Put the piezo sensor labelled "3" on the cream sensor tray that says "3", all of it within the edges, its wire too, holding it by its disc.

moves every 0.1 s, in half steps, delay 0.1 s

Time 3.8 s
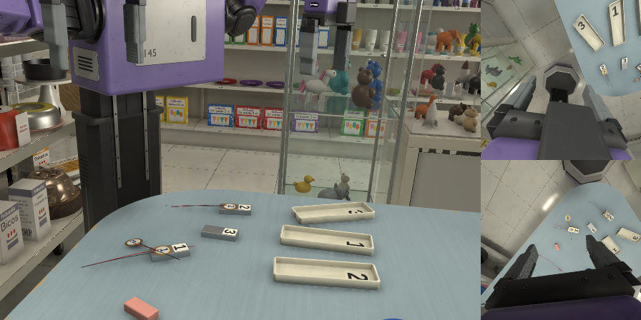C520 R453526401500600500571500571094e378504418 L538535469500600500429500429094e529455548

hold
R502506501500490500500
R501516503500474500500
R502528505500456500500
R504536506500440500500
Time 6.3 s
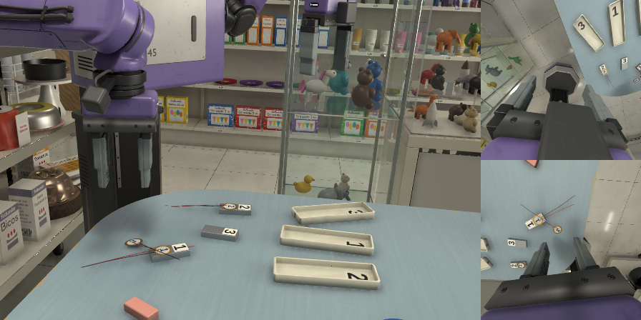C520 R458570406499600500401500484048e375513419 L538535469500600500429500429094e529455548

R503544503498426499500
R503544503498428499496
R503542503501444498500
R501540503500468500500
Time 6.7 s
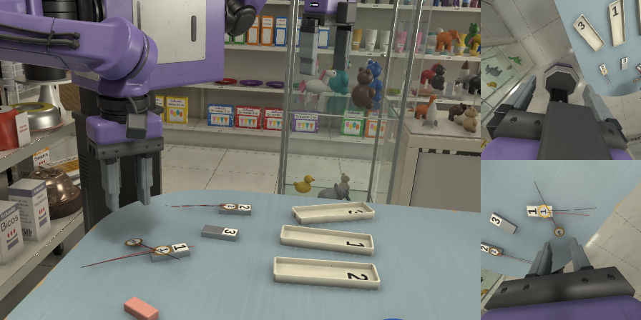C520 R458578407500600500420500441037e376514419 L538535469500600500429500429094e529455548

R499530502500488500500
R500518500
R500508500
hold
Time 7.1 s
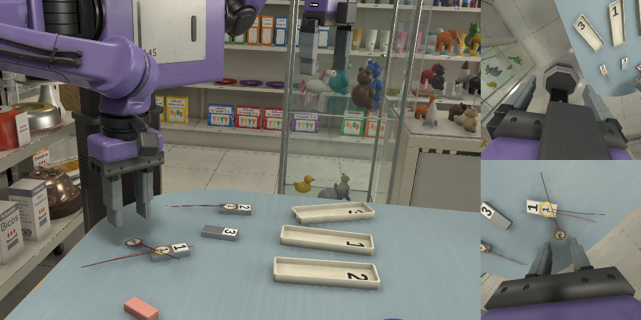C520 R459584407500600500426500433037e377515418 L538535469500600500429500429094e529455548

hold
R500500500
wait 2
R500514500500498500500
R501530498
R501540498500498500500
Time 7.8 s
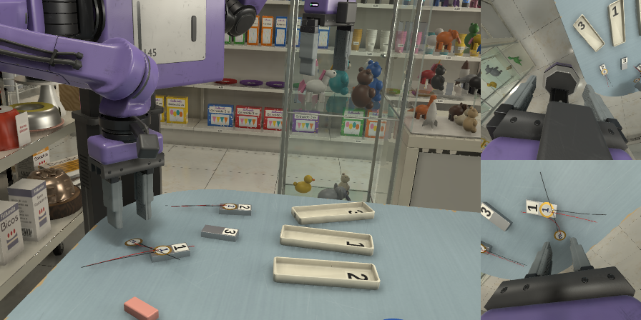C520 R459585407500600500426500433037e377515418 L538535469500600500429500429094e529455548

R501540498500498500500
R500532500
R500520500
R500510500
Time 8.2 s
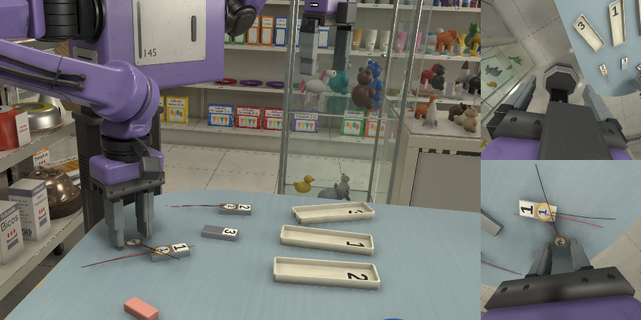C520 R459592407500600500427500432037e378517418 L538535469500600500429500429094e529455548

hold
hold
R500502500500500500487
hold
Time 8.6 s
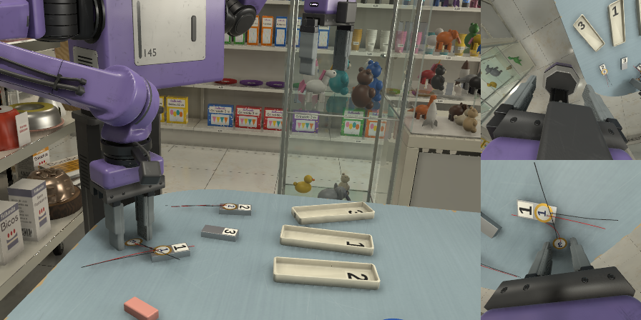C520 R459593407500600500426500432034e378517418 L538535469500600500429500429094e529455548

hold
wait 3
R497498501500496500500
R498496504500490500500
R495494507500474500500
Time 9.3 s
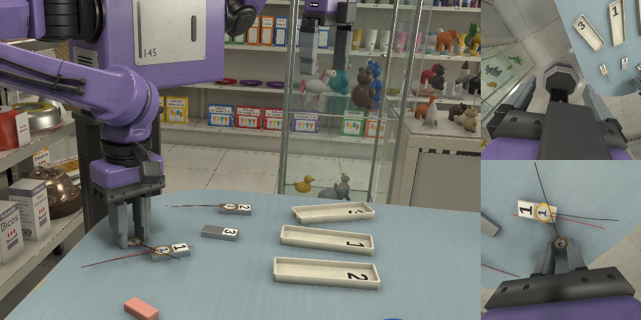C520 R459593407500600500427500432026e378517418 L538535469500600500429500429094e529455548

R493494510500456500500
R490494513500438500500
R490494513500428500500
R491490511500424500500e489500506
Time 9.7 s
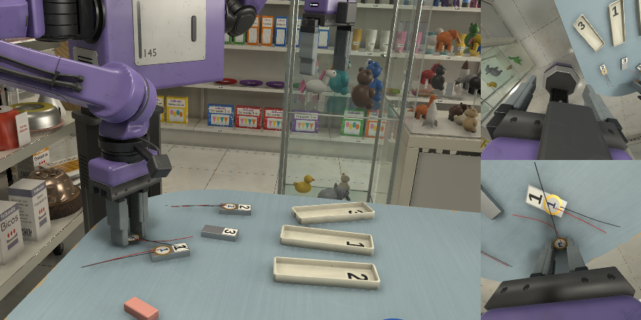C520 R457592409500600500452500413026e376516418 L538535469500600500429500429094e529455548

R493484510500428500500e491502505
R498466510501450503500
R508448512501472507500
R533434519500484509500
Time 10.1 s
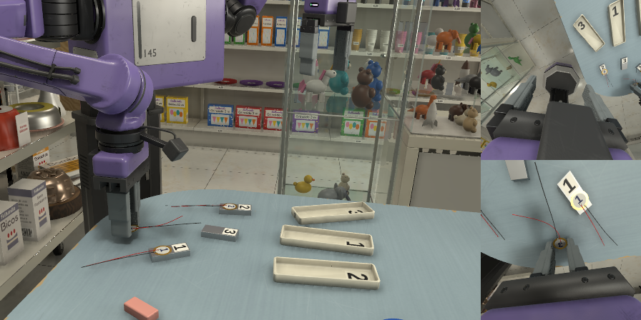C520 R456589410500600500488500401026e375516419 L538535469500600500429500429094e529455548

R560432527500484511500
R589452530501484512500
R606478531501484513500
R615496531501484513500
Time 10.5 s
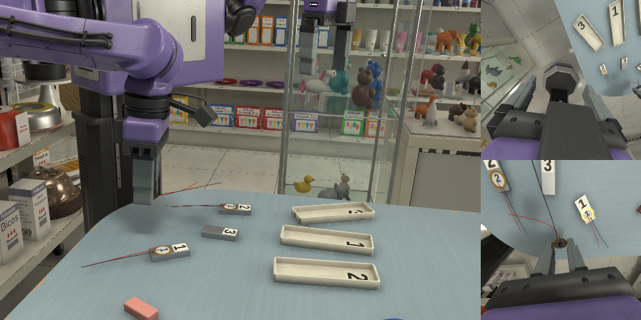C520 R468577415492600500500500400026e393511413 L537535469500600500429500429094e529455548

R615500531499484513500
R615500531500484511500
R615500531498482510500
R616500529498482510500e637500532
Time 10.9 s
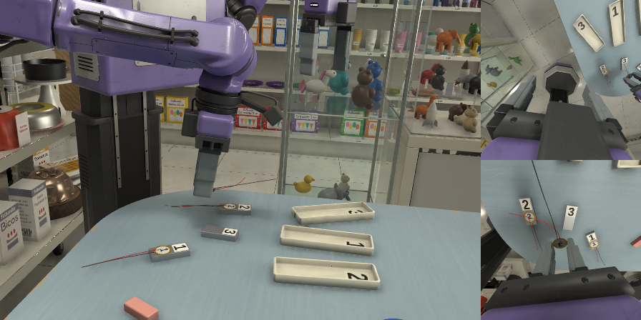C520 R490576421484599499511501401026e420509414 L538535469500600500429500429094e529455548

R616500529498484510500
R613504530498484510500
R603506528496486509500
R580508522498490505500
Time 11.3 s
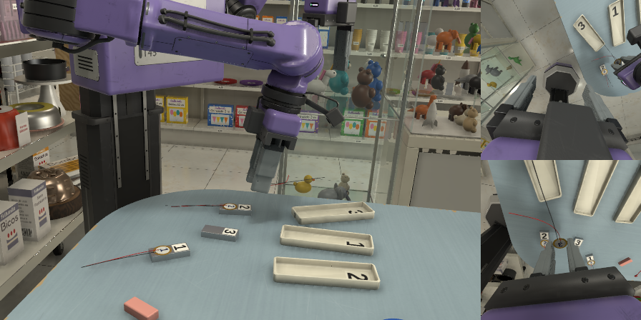C520 R509576426477597496520501402026e439509420 L538535469500600500429500429094e529455548

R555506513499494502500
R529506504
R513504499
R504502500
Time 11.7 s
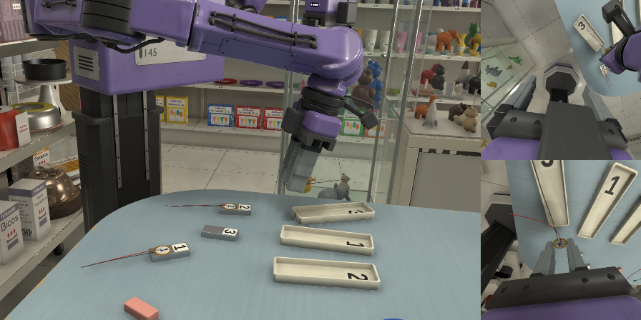C520 R521577429474596495525501403026e453510430 L538535469500600500429500429094e529455548

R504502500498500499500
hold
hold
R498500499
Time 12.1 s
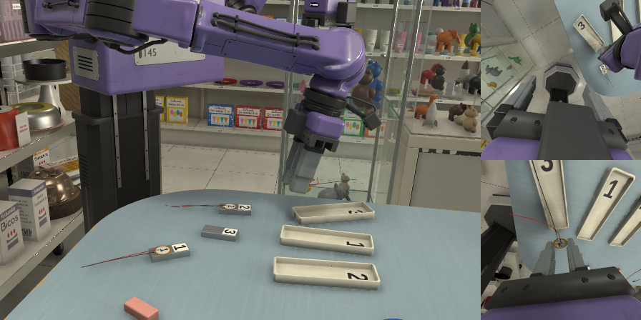C520 R522578429474596494525501403026e453510430 L538535469500600500429500429094e529455548

hold
hold
hold
R505504502499520502500
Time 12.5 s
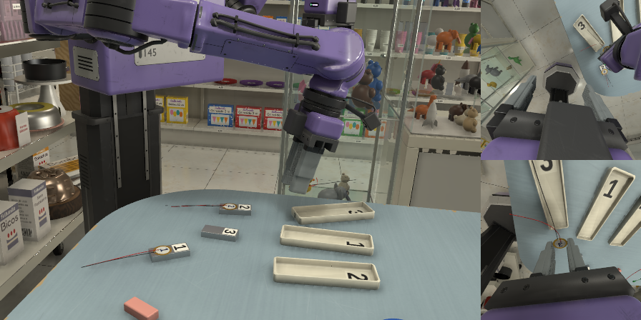C520 R522578429474596494525500403026e453510430 L538535469500600500429500429094e529455548

R511508505499540502500
R516512507500556504500
R516512509500562504500
R518512510500564504500
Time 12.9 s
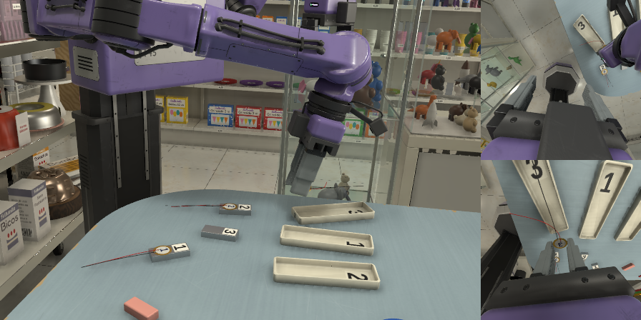C520 R523579430472596499505500400026e456512432 L538535469500600500429500429094e529455548

R516516509500562504500
R515524506501548503500
R511536505501532503500
R506534501502516501500
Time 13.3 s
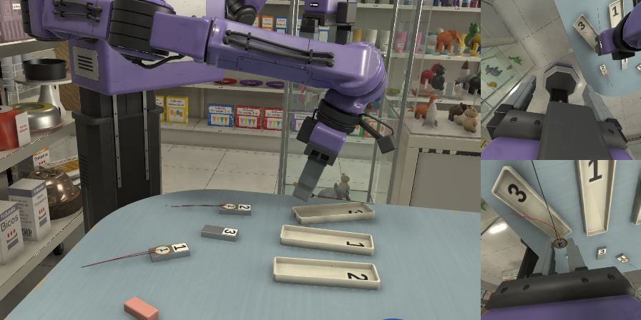C520 R527583431471595512464501407026e461518438 L538535469500600500429500429094e529455548

R502528501500504500500
R500514500500488500500
R498506499500472500500
R499500497500462500500
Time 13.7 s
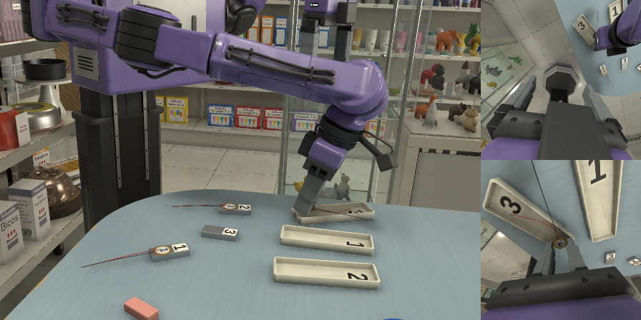C520 R527588432471595512464501407026e462520439 L538535469500600500429500429094e529455548

R499500497498458499500
R499500497498456499500
R498500499500458500500
R498498499501464503500
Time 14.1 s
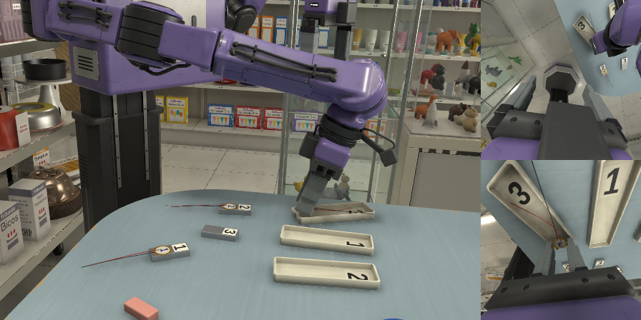C520 R527588431469595503491500400026e463518440 L538535469500600500429500429094e529455548

R500498500500472504500
R500500500500484511500
R500500500499492517500
R499498502500498515500
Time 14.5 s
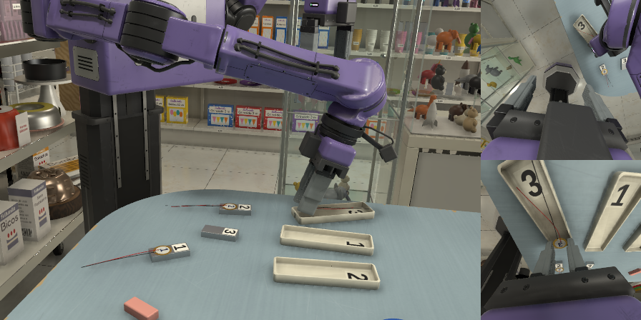C520 R527588431466594498506501400026e464518442 L538535469500600500429500429094e529455548

hold
R500498500
hold
hold
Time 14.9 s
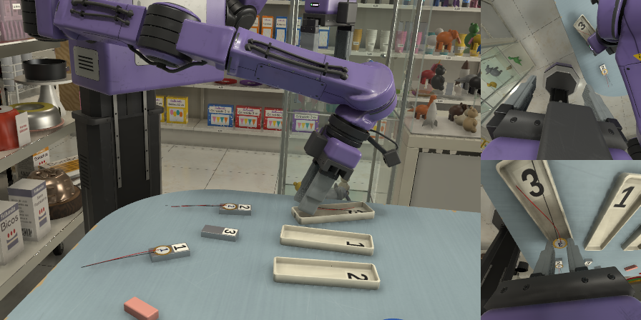C520 R527587431460591498507501400026e469520449 L538535469500600500429500429094e529455548

R500500500500500500507
hold
hold
hold
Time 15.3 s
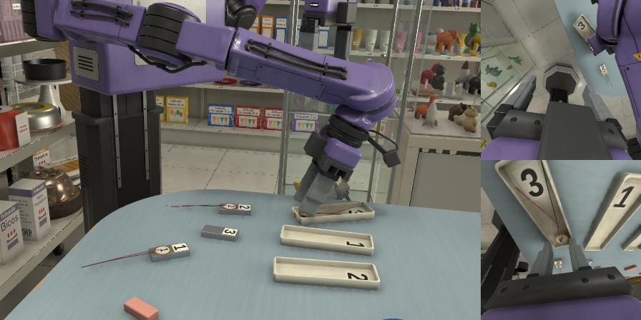C520 R527587431460591498507501400033e469520449 L538535469500600500429500429094e529455548

R500496500
R500480500499500497500
R500460500499500493504
R502444501502500481500
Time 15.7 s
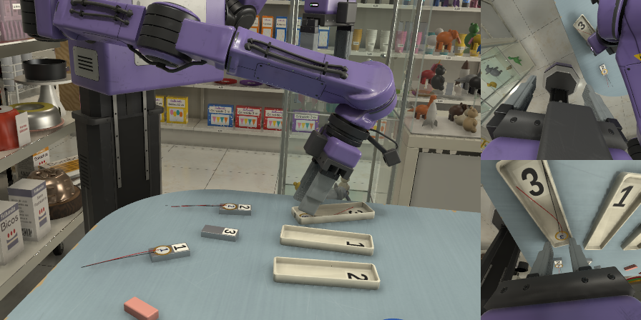C520 R527585431460592498507501400036e467517446 L538536469500600500429500429094e529455548

R498436504503500469508
R498430505503500462500
R492430508502500460508e414476417
R492436509503500464500
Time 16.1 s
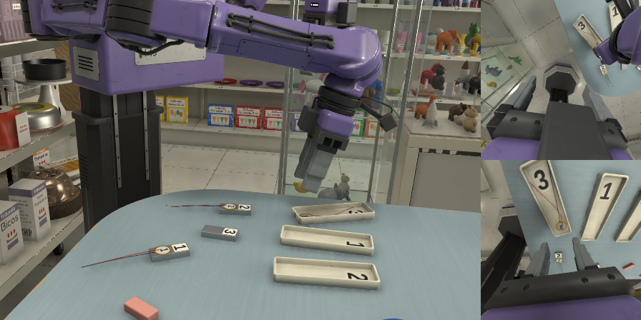C520 R527573432479598499508500400053e453509430 L538535469500600500429500429094e529455548

R492446508503500469507
R495462507503500479500
R497478503501500487508
R499490502501500494500
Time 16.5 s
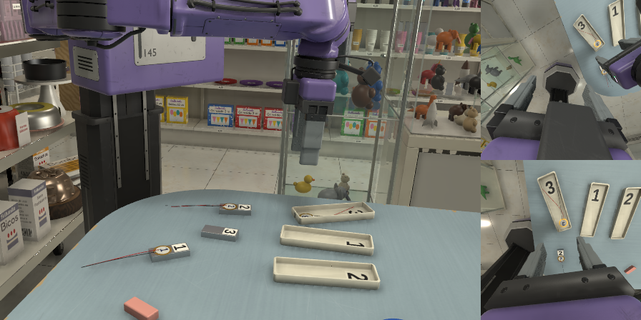C520 R526565433497600499508500400060e444508423 L537535469500600500429500429094e529455548

R500496500
R499498502
hold
hold
R500500500501500498503
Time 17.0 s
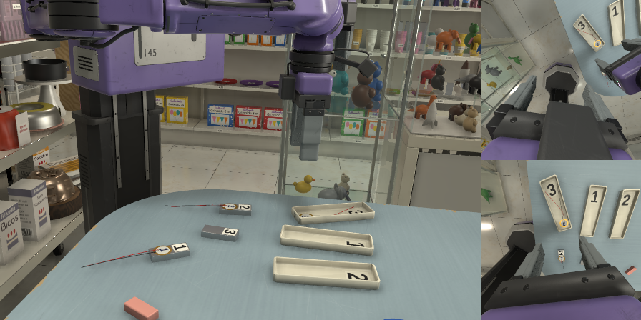C520 R525563433500600500508500400068e442508422 L538535469500600500429500429094e529455548

hold
hold
hold
hold
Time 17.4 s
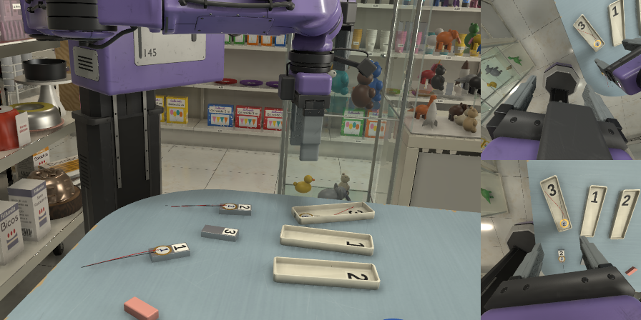C520 R525563433500600500508500400071e442508422 L538535469500600500429500429094e529455548

hold
hold
hold
hold
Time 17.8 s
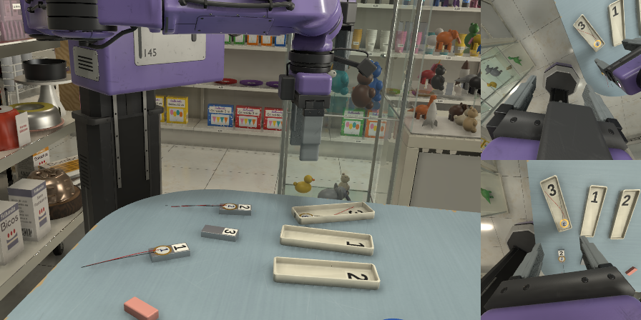C520 R525563433500600500508500400071e442508422 L538535469500600500429500429094e529455548

hold
hold
hold
hold
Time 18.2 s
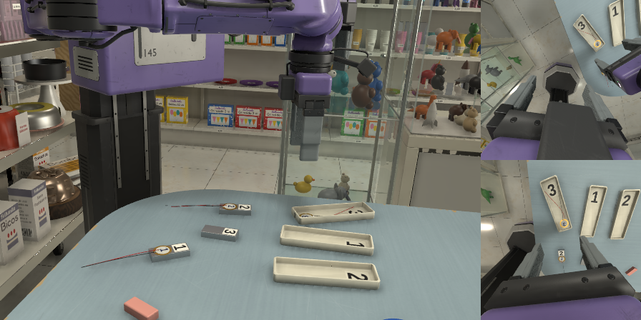C520 R525563433500600500508500400071e442508422 L538535469500600500429500429094e529455548

done
